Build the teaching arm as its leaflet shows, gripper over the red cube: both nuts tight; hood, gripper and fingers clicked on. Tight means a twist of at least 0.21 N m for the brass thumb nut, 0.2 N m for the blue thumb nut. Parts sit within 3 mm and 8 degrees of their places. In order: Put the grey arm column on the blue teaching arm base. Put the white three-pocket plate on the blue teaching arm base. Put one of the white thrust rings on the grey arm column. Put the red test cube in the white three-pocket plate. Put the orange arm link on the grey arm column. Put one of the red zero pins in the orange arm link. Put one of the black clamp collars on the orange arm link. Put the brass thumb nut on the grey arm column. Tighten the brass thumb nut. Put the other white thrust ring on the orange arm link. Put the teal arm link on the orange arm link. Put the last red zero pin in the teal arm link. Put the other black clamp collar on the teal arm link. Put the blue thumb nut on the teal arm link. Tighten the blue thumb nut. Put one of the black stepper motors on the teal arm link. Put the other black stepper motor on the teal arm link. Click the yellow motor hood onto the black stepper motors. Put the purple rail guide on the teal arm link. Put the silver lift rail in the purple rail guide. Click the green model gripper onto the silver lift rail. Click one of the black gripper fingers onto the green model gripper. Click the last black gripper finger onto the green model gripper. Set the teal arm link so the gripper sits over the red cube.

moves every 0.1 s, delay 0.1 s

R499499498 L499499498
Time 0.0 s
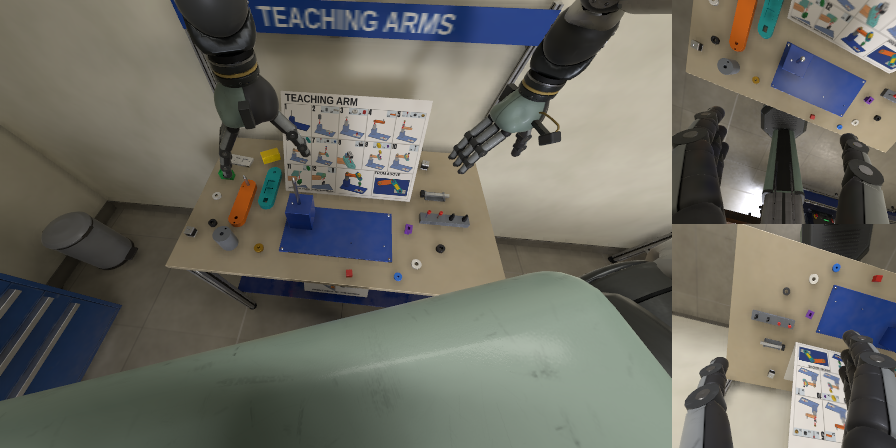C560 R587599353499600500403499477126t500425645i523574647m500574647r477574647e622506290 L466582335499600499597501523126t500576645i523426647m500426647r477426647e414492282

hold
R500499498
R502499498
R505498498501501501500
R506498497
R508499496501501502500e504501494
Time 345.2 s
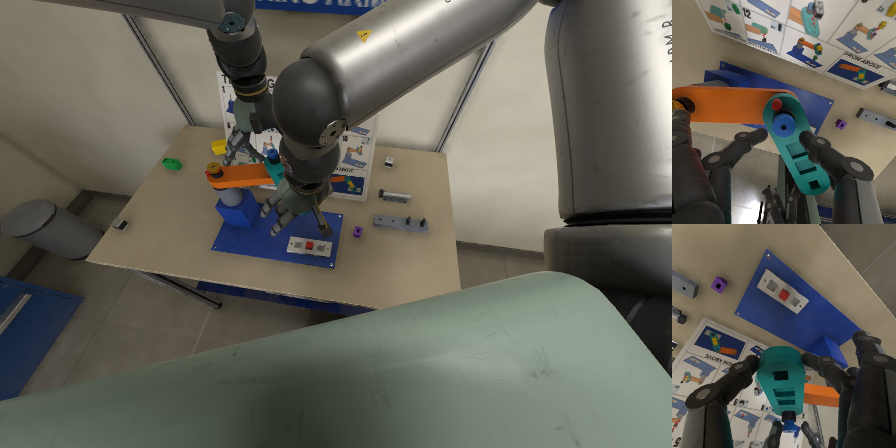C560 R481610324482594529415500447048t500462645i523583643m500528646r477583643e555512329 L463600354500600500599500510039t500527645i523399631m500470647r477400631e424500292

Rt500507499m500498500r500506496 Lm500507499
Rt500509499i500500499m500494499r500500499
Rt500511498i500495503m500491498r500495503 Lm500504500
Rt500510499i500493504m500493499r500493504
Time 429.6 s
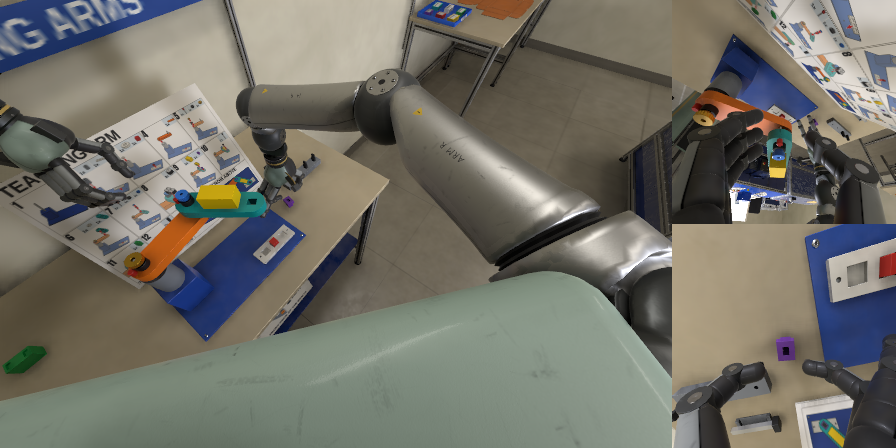C560 R460653365500600501427501432037t500472629i523603629m500526630r477603629e520555329 L390594326541591500498501600048t500534645i523468647m500468647r477468647e369513250

R500518497
R501514498
R502510499
R502506499
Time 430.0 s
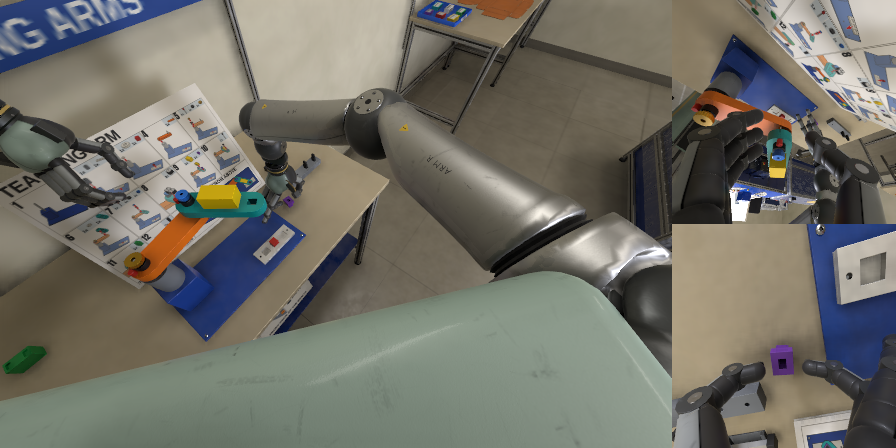C560 R460661364501600499427500431037t500472629i523603629m500526630r477603629e517560327 L390594326541591500498501600048t500534645i523468647m500468647r477468647e369513250

R501503498
hold
hold
Rt500501500m500498500
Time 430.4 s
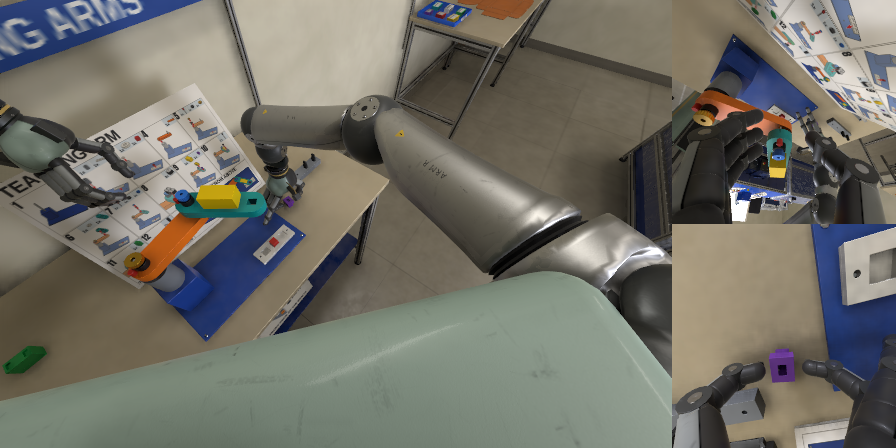C560 R459663364501600499427500431037t500472629i523603629m500526630r477603629e516561326 L390594326541591500498501600048t500534645i523468647m500468647r477468647e369513250

Rt500505500m500495500
hold
Rm500495500
Rt500503500m500495500
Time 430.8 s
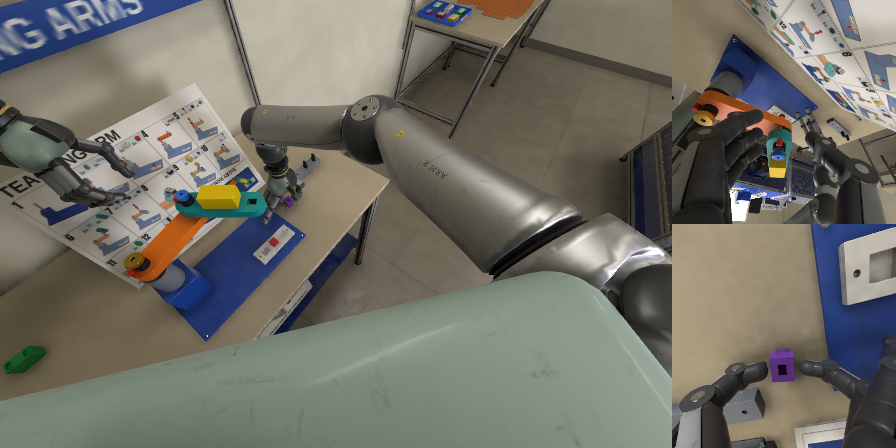C560 R459663364501600500427500431030t500475629i523603629m500522630r477603629e516561326 L390594326541591500498501600048t500534645i523468647m500468647r477468647e369513250

Rt500503500m500495500
Rt500503500m500495500
Rt500503500m500495500
Rt500501500m500500501
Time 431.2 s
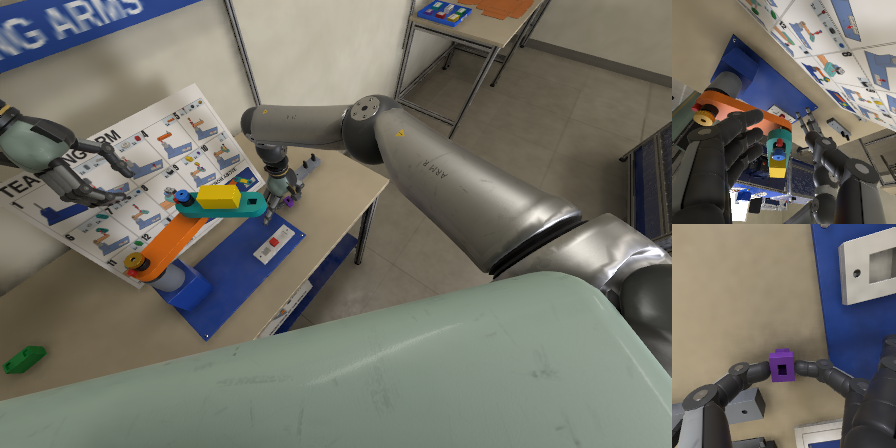C560 R459663364501600500427500431022t500478629i523603629m500517631r477603629e516561326 L390594326541591500498501600048t500534645i523468647m500468647r477468647e369513250

Rt500502498i500499501m500496498r500498501
Rt500504497i500495505m500492495r500494505
Rt500507496i500494505m500488493r500494505
Rt500506497i500494505r500494505
R502495498t500507497i500494505m500488495r500494505
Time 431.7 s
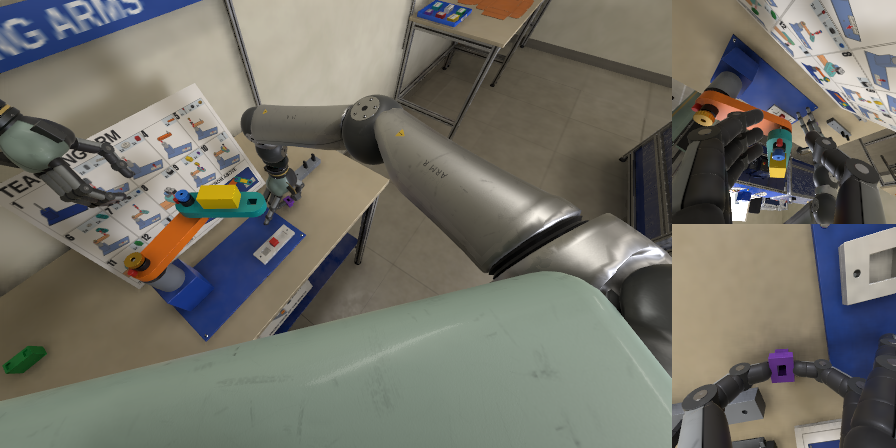C560 R459663364501600500427500431019t500479628i523599632m500516630r477599632e516561326 L390594326541591500498501600048t500534645i523468647m500468647r477468647e369513250

R502491498i500494505r500493505
R502487499i500493505r500493504
R502485499r500493504
R502486499r500493504
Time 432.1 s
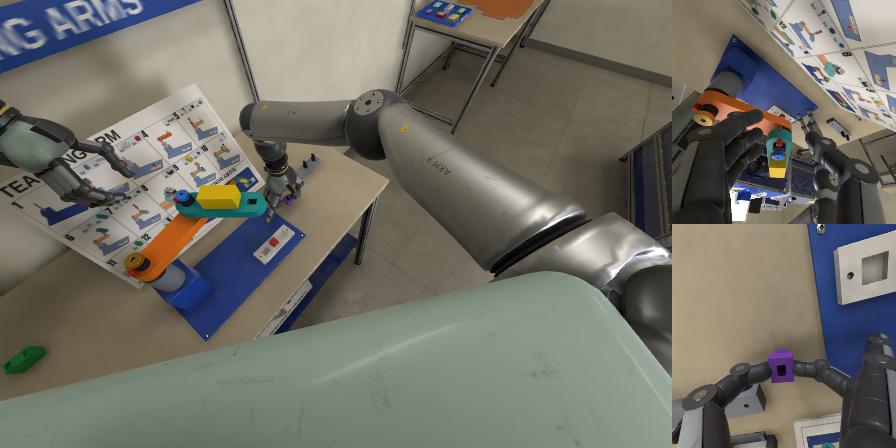C560 R459660364500600500427500431019t500479628i523592638m500515630r477591638e517559327 L390594326541591500498501600048t500534645i523468647m500468647r477468647e369513250

R502489498i500496502r500493504
R501493498i500495503r500493504
Ri500495503r500493503
Ri500495503r500495503
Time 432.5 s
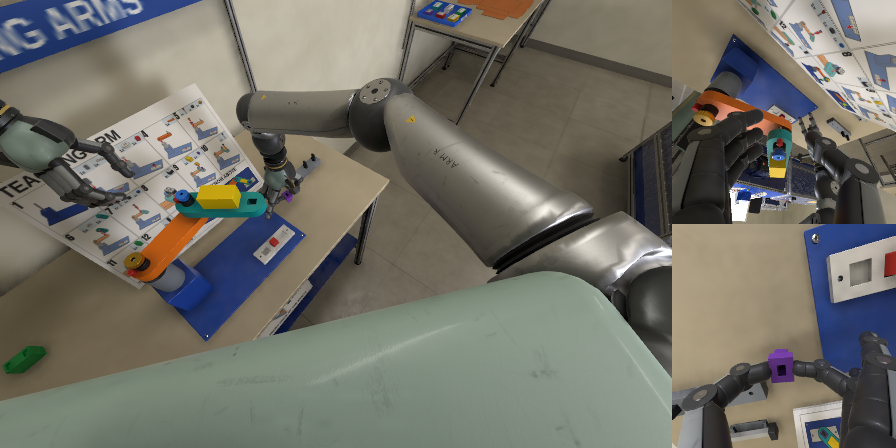C560 R459656364500600500427500431019t500479628i523587641m500515630r477583643e518556328 L390594326541591500498501600048t500534645i523468647m500468647r477468647e369513250

hold
hold
hold
L501498498
